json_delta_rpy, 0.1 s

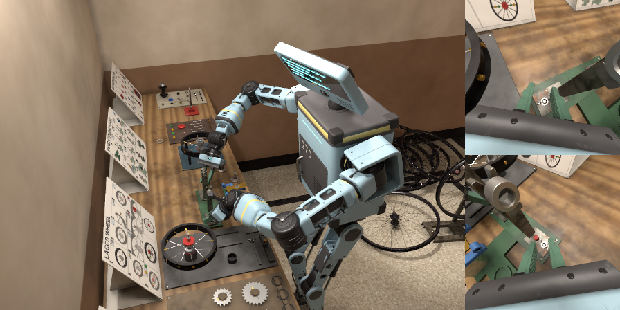R 483 -258 63, 43 52 -74, 77 -64 0, 24. L 509 -45 39, 52 -42 -74, -62 -78 1, 32. Base. Camera 678 1087 1166, -19 -79 -58, -97 25 -1

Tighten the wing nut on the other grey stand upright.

{"left": {"position": {"x": -5.8, "y": 4.5, "z": 0.2}, "grip": 0.30}}
